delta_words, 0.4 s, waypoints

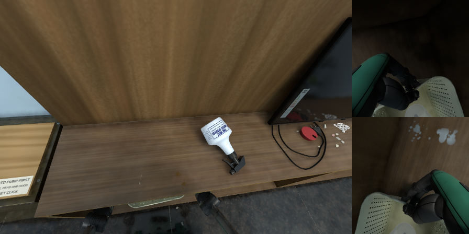R 120 794 191, -72 46 52, 66 68 30, 0, tips 15 39 124, 25 52 126, 6 51 124, -10 43 56, -22 42 51. L -184 792 148, 57 46 69, 70 -71 -11, 1, tips 15 -33 124, 23 -48 125, 6 -50 124, -10 -43 56, -22 -42 51. Base. Head -10 25. Camera 975, 7 82 57, 100 -9 0

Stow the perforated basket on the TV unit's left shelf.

R left 2 up 2 away 1 tipleft 1t505521491i495485493m500496498r500500500l500500500 L left 2 up 1 tipaway 0 close 1t505479493i497508496m499507496r500500500l501501501 B527503500 E501500
